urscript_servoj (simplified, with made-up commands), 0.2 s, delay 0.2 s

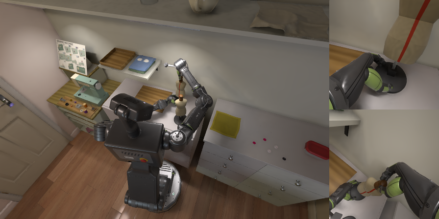R joints 88 28 -60 77 53 -93 43, 626 -171 321, -1 -1 -100, 100 -7 0, 18, tips 15 30 124, 23 61 124, 6 66 126, -9 40 62, -21 39 56. L joints 47 -1 -65 60 1 -35 105, 616 -146 28, 25 -69 -68, -96 -26 -9, 66, tips 15 -6 125, 24 -87 125, 6 -88 126, -10 -40 66, -21 -39 60. Torso joints 474. Base. Camera -318 -268 1147, 58 16 -80, 17 -98 -7
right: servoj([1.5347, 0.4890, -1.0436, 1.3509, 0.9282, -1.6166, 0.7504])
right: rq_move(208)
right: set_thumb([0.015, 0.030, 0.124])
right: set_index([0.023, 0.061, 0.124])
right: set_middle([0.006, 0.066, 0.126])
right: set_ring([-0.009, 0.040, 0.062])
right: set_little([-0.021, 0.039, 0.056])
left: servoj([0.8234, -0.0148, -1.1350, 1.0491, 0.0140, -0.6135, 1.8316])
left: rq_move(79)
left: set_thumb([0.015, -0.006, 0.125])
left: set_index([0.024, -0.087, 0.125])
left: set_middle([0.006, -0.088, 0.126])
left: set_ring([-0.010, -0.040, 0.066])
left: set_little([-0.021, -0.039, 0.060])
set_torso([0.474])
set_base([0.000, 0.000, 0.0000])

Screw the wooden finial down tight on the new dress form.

right: servoj([1.5774, 0.3495, -1.1015, 1.2408, 0.7429, -1.8554, 1.1994])
right: rq_move(248)
right: set_thumb([0.016, 0.046, 0.119])
right: set_index([0.023, 0.056, 0.123])
right: set_middle([0.005, 0.053, 0.121])
right: set_ring([-0.010, 0.040, 0.058])
right: set_little([-0.021, 0.039, 0.054])
left: servoj([0.8167, -0.0267, -1.1365, 1.0184, -0.0022, -0.6045, 1.8379])
left: rq_move(119)
left: set_thumb([0.010, -0.012, 0.125])
left: set_middle([0.004, -0.087, 0.126])
set_base([0.000, 0.000, -0.0003])
